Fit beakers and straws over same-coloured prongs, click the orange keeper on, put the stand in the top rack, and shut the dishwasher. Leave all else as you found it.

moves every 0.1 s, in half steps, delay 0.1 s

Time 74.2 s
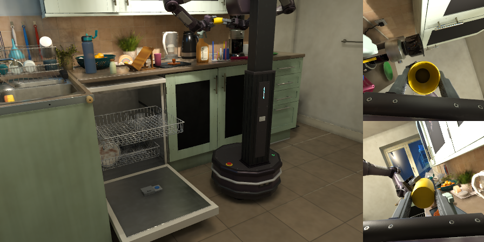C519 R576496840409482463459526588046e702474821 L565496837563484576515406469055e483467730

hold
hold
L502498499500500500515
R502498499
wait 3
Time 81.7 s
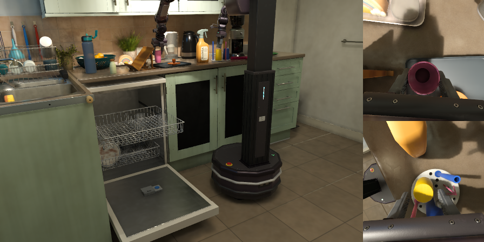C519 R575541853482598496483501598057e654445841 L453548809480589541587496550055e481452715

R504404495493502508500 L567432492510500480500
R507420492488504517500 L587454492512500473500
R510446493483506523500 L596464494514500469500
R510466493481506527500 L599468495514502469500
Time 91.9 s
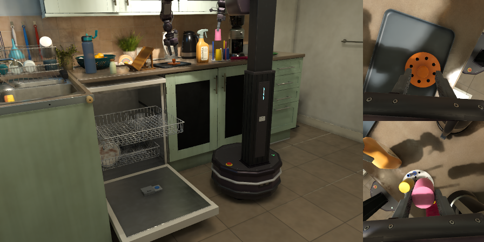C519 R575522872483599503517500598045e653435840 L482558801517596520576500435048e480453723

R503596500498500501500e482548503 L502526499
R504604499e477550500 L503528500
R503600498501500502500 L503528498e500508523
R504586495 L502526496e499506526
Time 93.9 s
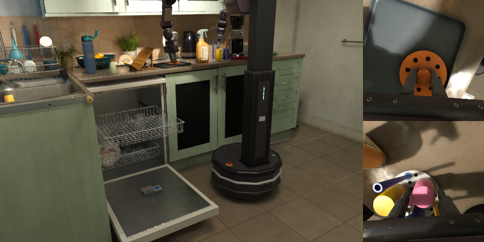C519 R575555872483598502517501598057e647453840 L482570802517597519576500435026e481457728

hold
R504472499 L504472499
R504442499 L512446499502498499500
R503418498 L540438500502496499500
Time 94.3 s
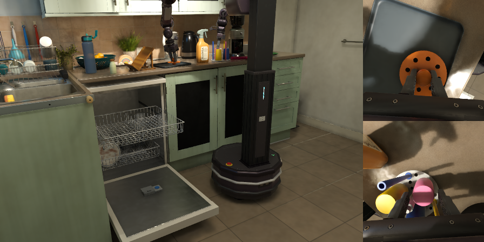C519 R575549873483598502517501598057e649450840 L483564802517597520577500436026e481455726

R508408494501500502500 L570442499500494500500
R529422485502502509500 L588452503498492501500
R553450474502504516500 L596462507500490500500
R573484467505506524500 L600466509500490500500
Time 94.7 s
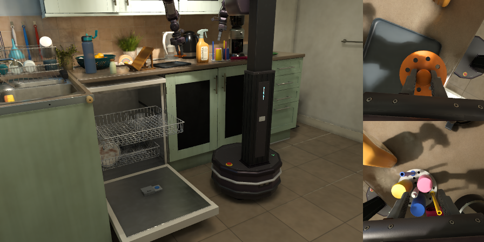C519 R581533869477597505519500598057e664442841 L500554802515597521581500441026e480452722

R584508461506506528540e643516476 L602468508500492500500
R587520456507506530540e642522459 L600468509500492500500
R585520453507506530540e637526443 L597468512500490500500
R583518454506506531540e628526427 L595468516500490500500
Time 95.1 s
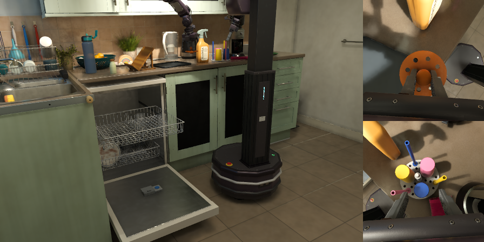C519 R599536861456589512524499597076e697447832 L523547805513597522585500447026e480454728

R584516456506508531534e620518413 L593468522500492500500
R586518457507508530500 L593470530500492500500e511512587
R584518458508506527500 L592472535500490500500e518512597
R570514467505506524500 L589472540500490500500e528512602
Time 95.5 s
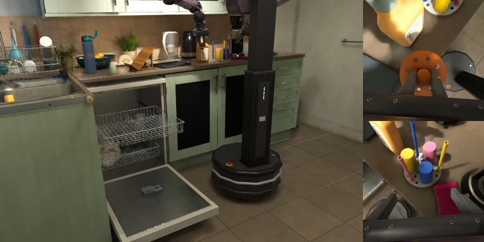C519 R620541850437575520530499595110e721449811 L546540813512597523589501454026e483457746

R552510476505504519500 L585472546499490498500e537508605
R527504487503502510500 L578472553499490498500
L575474559502490499500e554490600
L567476567502490499500e557472595
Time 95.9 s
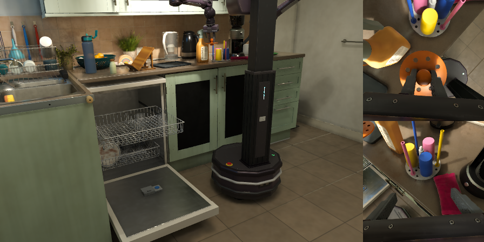C519 R625542848433570522531500595110e726449802 L562535824510597524592500460026e493457768

L560476575500490500500e564460590
L554476580500490500500e568466579
L544478584502490499500e566482563
L537480588502490499500e567490555
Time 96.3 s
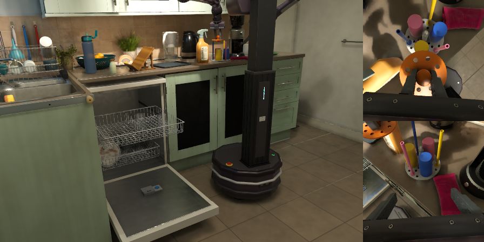C519 R625542848433571522531500595110e726449802 L574530842508597524594500467026e507450786

L531482587503492500500e568490549
L528494582503492500500e568494543
L523510573502492499500
L513536540
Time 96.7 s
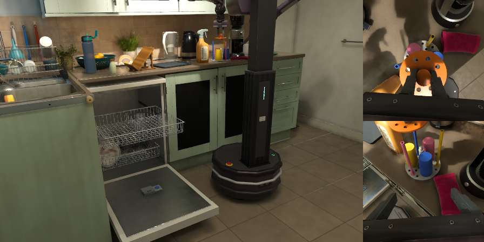C519 R625542848433571522531500595110e726449802 L581529861507597525596500473026e522449795

L502560509
L496562495
L495550494
L496530495
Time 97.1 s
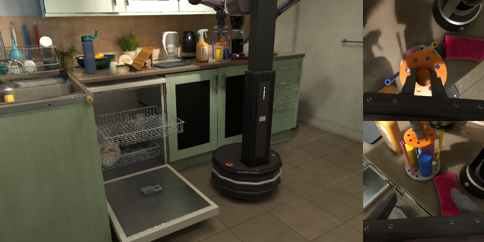C519 R625542848433571522531500595110e726449802 L581542863507597525596500474026e525456796

hold
hold
hold
hold
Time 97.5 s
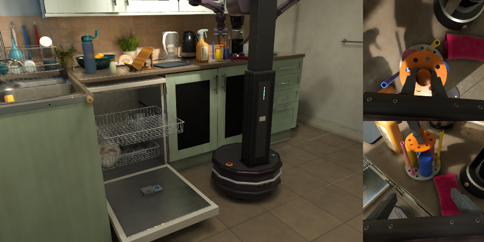C519 R625542848433571522531500595110e726449802 L582543863507597525596500474026e525457796

hold
R496498495
R494498495 L496496495
hold
L498498497
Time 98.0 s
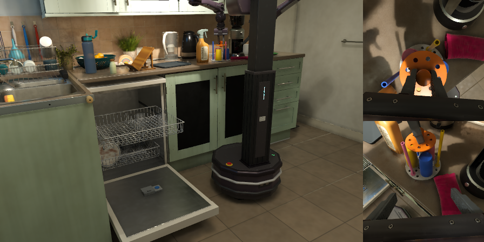C519 R625542848433571522531500595110e726449803 L581543863507596525596500474026e524457795

hold
hold
L498508497498500501500
L496516498
L496518498
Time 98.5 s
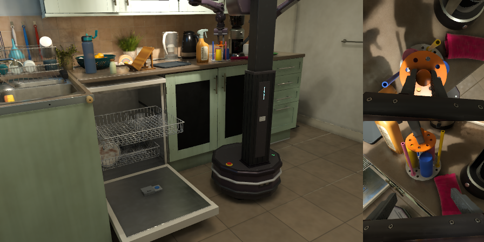C519 R625542848433571522531500595110e726449803 L581545863506597524596500474026e525457796

L498516497
L499516496
L498518497
L499518498
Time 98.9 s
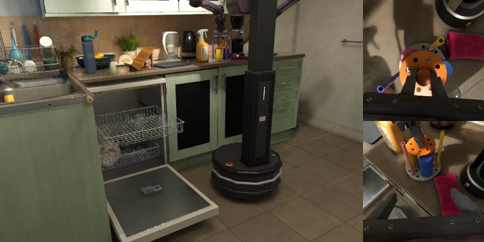C519 R625542848433571522531500595110e726449803 L581549863507597524596500474026e526459795

L498520497
L498528497
L498536497
hold
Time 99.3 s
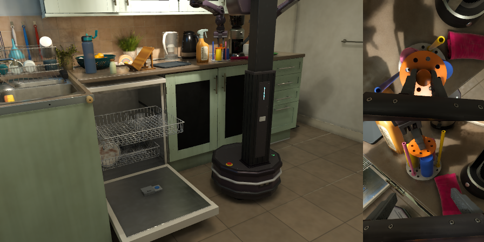C519 R625541847433571522531500595110e726449803 L581549863507597525596500474026e527460796

hold
hold
hold
hold
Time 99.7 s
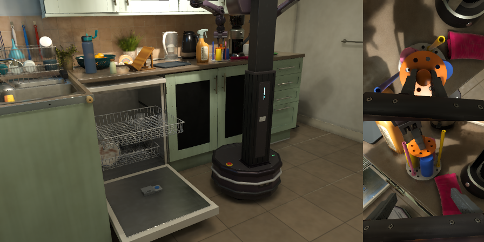C519 R625542847433571522531500595110e726449803 L581549863507596525596500474026e527460796

L498518497e508502504
L498502497e502492503
L498484497
L498470497
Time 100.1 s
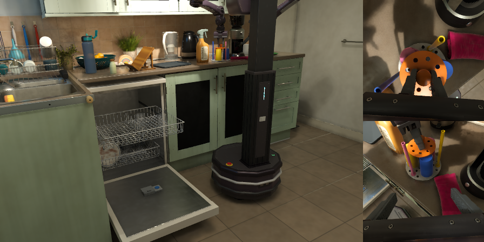C519 R625542848433571522531500595110e726449803 L581549863507597525596500474026e526459796

L499472496
L498484491
L498490491
hold
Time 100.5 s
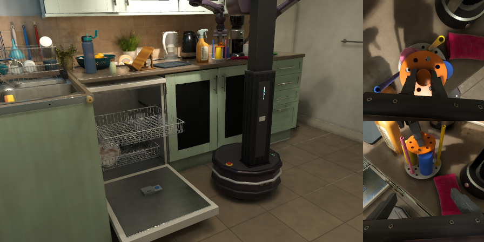C519 R625542848433571522531500595110e726449802 L581545863506597524596500474026e525457796

hold
hold
L500496497
hold
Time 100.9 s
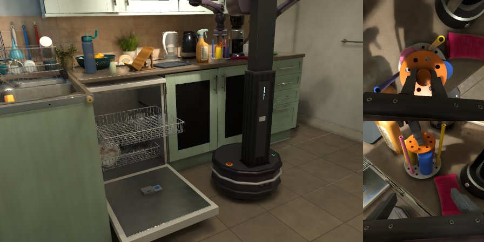C519 R624542848433571522531500595110e726449803 L581545863506597524596500474026e525457796

hold
hold
hold
hold
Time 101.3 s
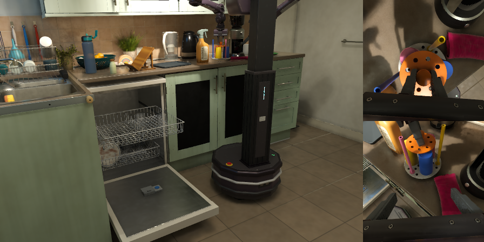C519 R625542848433571522531500595110e726449803 L581545863506597524596500474026e525457796

hold
hold
hold
hold
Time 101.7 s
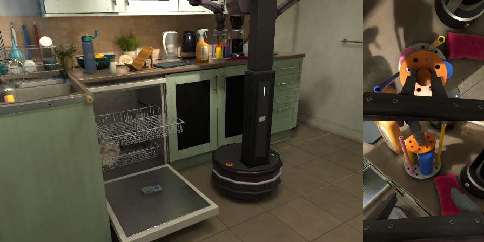C519 R624542848433571522531500595110e726449803 L581545863506597524596500474026e525457796

hold
R500496490501498502500 L498470491
R504494482501498504500 L501446482
R508492474500496507500 L505442451500498500500
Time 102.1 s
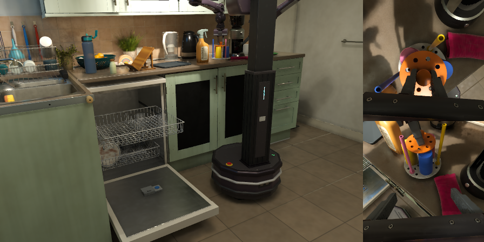C519 R625541847432570522531500595110e727449801 L581541862506597524596500474026e524455795

R507490467502494509500 L508454418
R511488462503494510500 L509462403500498500500e464484482
R513488457503492513500 L507470397500498500500e468470484
R513488457503492513500 L497474397500498500500e467454483
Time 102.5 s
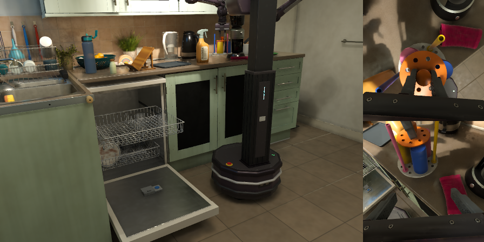C519 R627539840426564520527501596110e730447794 L583532845506597525597501475026e515450791

R513488457503492513500 L482476401500496500500e462456476
R512488456503492513500 L461476406e449468463
R512486456503492513500 L442476414499498498500e442462451
R512486456503492513500 L427476425499496498500e436456436
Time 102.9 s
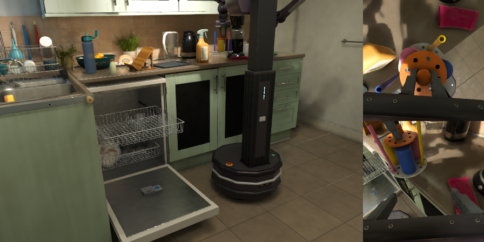C519 R630537831419556516520502598110e733445787 L577527824505597525597500477026e504441783

R513488455503492513500 L419476431e432472421
R513488455500492513500 L415476439500498500500e432488408
R514486456501492514500 L412476447e439492398
R514488456503492513500 L408474455500496500500e444494384
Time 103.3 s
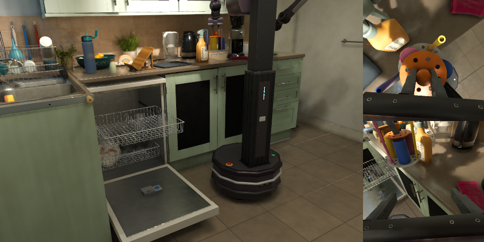C519 R633534821412547511514502599110e734442781 L559522810506597525598500479026e488437762

R514488456503492513500 L408472462e456498380
R514486456503492513500e499484496 L404470473501498502500
R516486455503492513500 L402468484501498502500
R513488457503492513500 L402466497500496500500
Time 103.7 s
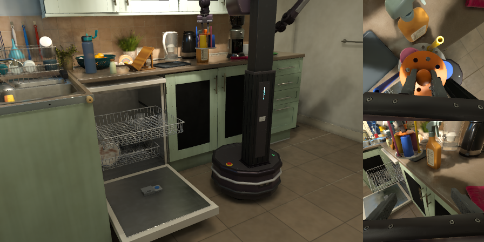C519 R637531812408538507508501600110e735439778 L538516803505597525598500481026e480437735

R514490462501492512500 L402466504500496500500
R513490465500494510500 L403466511
R513490470500496510500 L408466515501498502500
R509492476500496507500 L424470513501496502500
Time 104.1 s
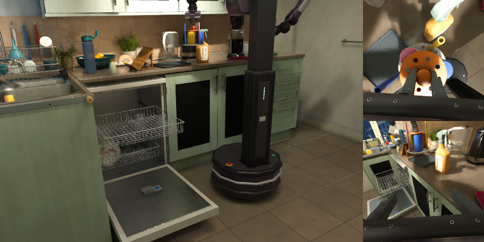C519 R639529804404530502503501600110e735437776 L516509805505597525599499483026e480439722

R507496482501496504500 L444476510
R504498489 L472486503
L494494499
R502498496501500502500
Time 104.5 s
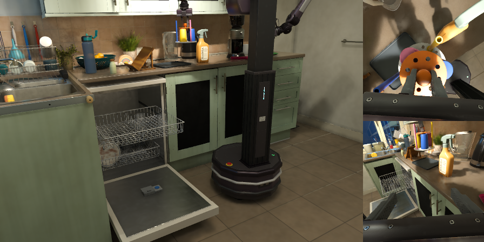C519 R641528801404527500501501600110e735437776 L506506807504597525599500484026e480439720

L503496498
hold
hold
hold
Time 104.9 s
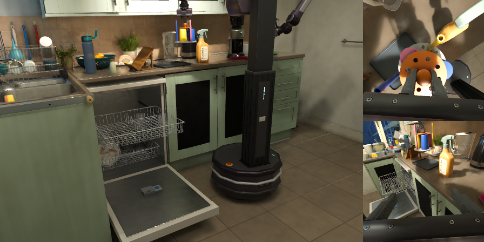C519 R641528801404526501501500600110e735437776 L506506807504597525599500484026e480439720

R503500500 L503496498
L504498499
hold
hold
